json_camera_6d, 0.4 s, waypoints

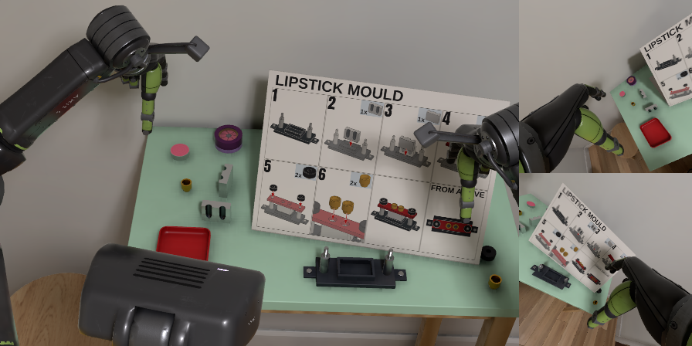R 297 17 1199, -2 71 70, 6 -70 71, 96, tips 15 -12 123, 23 106 124, 6 106 125, -10 40 66, -21 39 60. L -167 -111 1274, -2 71 70, -6 70 -71, 96, tips 15 12 123, 23 -106 124, 6 -106 125, -10 -40 66, -21 -39 60. Base. Camera 1152, 2 -71 -70
{"right": {"position": [0.297, 0.017, 1.199], "rotation": [-0.998, -0.056, 0.029, 0.060, -0.700, 0.711], "gripper": 0.096, "thumb": [0.015, -0.012, 0.123], "index": [0.023, 0.106, 0.124], "middle": [0.006, 0.106, 0.125], "ring": [-0.010, 0.040, 0.066], "little": [-0.021, 0.039, 0.060]}, "left": {"position": [-0.167, -0.111, 1.274], "rotation": [0.998, 0.055, -0.029, -0.059, 0.699, -0.713], "gripper": 0.096, "thumb": [0.015, 0.012, 0.123], "index": [0.023, -0.106, 0.124], "middle": [0.006, -0.106, 0.125], "ring": [-0.010, -0.040, 0.066], "little": [-0.021, -0.039, 0.060]}, "base": [0.000, 0.000, 0.000]}

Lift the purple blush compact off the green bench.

{"right": {"position": [0.296, 0.017, 1.199], "rotation": [-0.998, -0.055, 0.029, 0.059, -0.701, 0.711], "gripper": 0.096, "thumb": [0.015, -0.012, 0.123], "index": [0.023, 0.106, 0.124], "middle": [0.005, 0.106, 0.125], "ring": [-0.010, 0.040, 0.066], "little": [-0.021, 0.039, 0.060]}, "left": {"position": [-0.168, -0.111, 1.274], "rotation": [0.998, 0.054, -0.029, -0.059, 0.700, -0.712], "gripper": 0.096, "thumb": [0.015, 0.012, 0.123], "index": [0.023, -0.106, 0.124], "middle": [0.005, -0.106, 0.125], "ring": [-0.010, -0.040, 0.066], "little": [-0.021, -0.039, 0.060]}, "base": [0.053, 0.044, -0.231]}
